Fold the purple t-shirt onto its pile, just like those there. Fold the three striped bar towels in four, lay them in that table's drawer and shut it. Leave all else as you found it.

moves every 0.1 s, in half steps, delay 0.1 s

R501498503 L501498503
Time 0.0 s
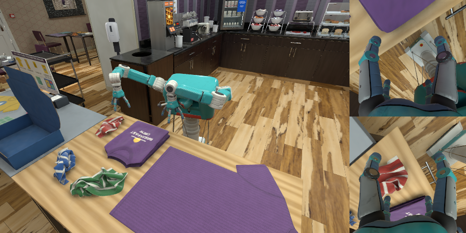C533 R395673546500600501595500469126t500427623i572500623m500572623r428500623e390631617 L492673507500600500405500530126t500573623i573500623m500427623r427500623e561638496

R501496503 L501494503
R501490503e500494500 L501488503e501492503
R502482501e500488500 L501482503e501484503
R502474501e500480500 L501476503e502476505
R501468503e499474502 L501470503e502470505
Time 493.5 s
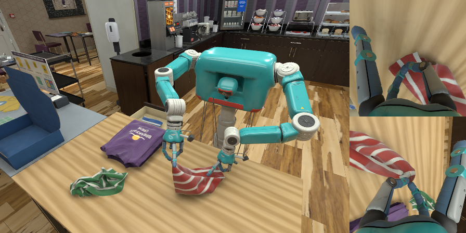C533 R494645383492591460401488492001t500495622i596500608m500509622r404500609e484593475 L558690405492600495549500413000t500503620i593500611m500494621r404500609e632620401

hold
R496504500 L498498501502496499500t500502501m500499501
R490512499 L496498500501490497500t500516503m500487502
R486520496 L495498499502486496500
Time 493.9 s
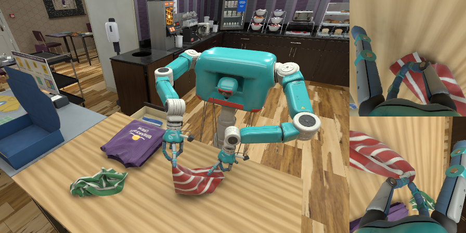C533 R494646383492591460401488492001t500495622i596500608m500509622r404500609e484594475 L558690405493600496550500414000t500505621i593500611m500493622r404500609e631620402

R484522496 L494498497504484495500t500512501m500489501
R484526496 L493500500504484495500t500505500
R484526496 L493502500504484495500
R484526496 L493504500502484496500
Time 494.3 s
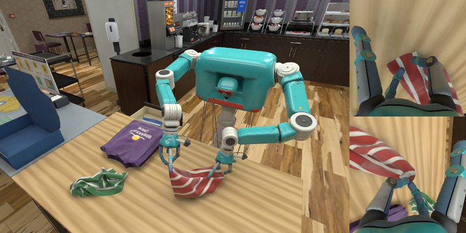C533 R490651381492591460401488492001t500495622i596500608m500509622r404500609e486597475 L556691405496600498560500420025t500519623i593500611m500481623r404500609e628621403

R485524495 L493506500502486496500
R486524496 L495506499502488496500
R486522496 L495508499501490497500
R490516499 L496506500500492500500
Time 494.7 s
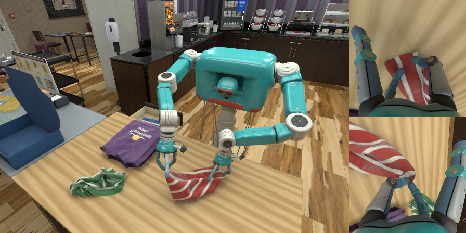C533 R486657380492591460401488492001t500495622i596500608m500509622r404500609e490600473 L555692404500600500568500427026t500520623i593500611m500480623r404500609e625622404

R496510500501500502500 L498504501500494500500
R498502501 L498500501500496500500
R500498500
hold
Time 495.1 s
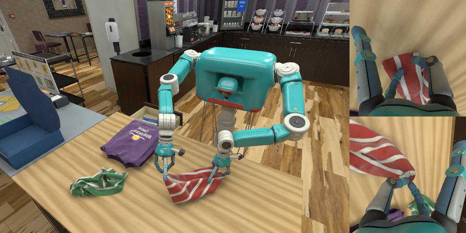C533 R485660380492591460401488492001t500495622i596500608m500509622r404500609e491601473 L554694404500600500571500430026t500520623i593500611m500480623r404500609e624623404

L501498502
hold
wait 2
L503502501
L503508501502500499500
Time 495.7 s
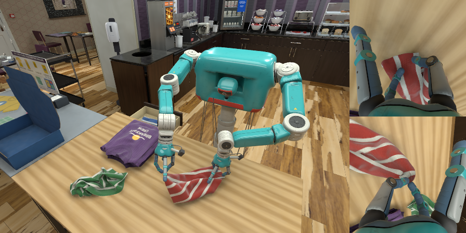C533 R485660380492591460401488492001t500495622i596500608m500509622r404500609e491601473 L554694404500600500571500430026t500520623i593500611m500480623r404500609e625623404

L503512501
L500510500
hold
hold
